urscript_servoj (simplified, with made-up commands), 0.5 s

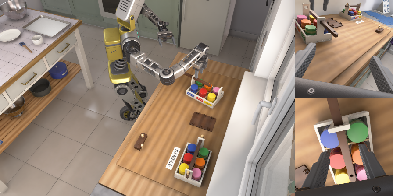R joints 87 59 -75 91 -91 102 -98, 469 -334 179, 0 1 -100, 77 64 0, 50. L joints 71 60 -88 128 -30 20 -79, 335 7 204, 2 -98 -18, -100 -3 0, 90. Torso joints 417. Base. Camera -39 -1521 1328, 8 67 -74, 98 -17 -4
right: servoj([1.5213, 1.0292, -1.3151, 1.5943, -1.5868, 1.7820, -1.7088])
right: rq_move(139)
left: servoj([1.2393, 1.0478, -1.5439, 2.2296, -0.5260, 0.3552, -1.3866])
left: rq_move(46)
set_torso([0.417])
set_base([0.000, 0.000, 0.0000])

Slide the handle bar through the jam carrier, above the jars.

right: servoj([1.5350, 0.9840, -1.3213, 1.3894, -1.6318, 1.7825, -1.8712])
set_base([0.000, 0.000, 0.0002])
